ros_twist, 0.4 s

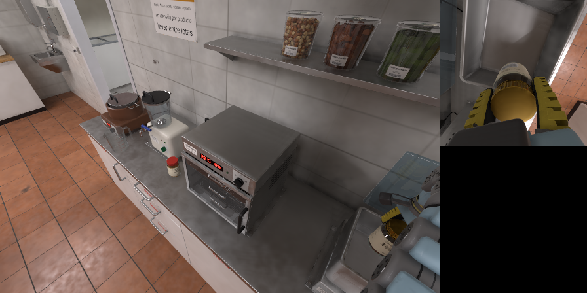R 739 309 337, 0 0 -100, -24 -97 0, 65. Base. Camera 225 84 897, 5 75 -66, 100 -6 0

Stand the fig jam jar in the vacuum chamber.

twist: {linear: {x: 0.000, y: 0.000, z: 0.000}, angular: {x: 0.00, y: 0.00, z: 0.00}}
gripper: {position: 0.056}
cmd_vel: {linear: {x: 0.045, y: -0.047}, angular: {z: 0.062}}
